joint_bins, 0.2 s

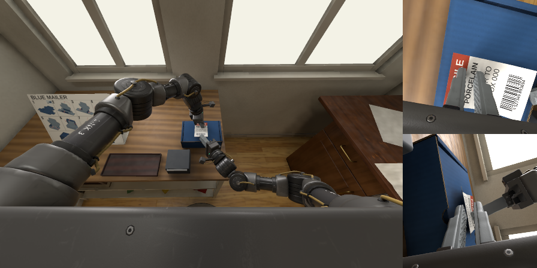R joints 27 22 -88 95 45 -19 -55, 515 -3 898, 84 53 -13, 15 0 99, 12. L joints 79 -4 -106 45 -60 12 52, 613 -6 889, 0 -24 -97, -100 0 0, 13. Torso joints 835. Base. Head 0 56. Camera 120 1 1519, 56 0 -83, 0 -100 0

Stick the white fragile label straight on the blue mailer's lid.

118 130 125 141 140 130 110 28 129 129 129 130 127 128 129 30 128 128 128 128 128 128
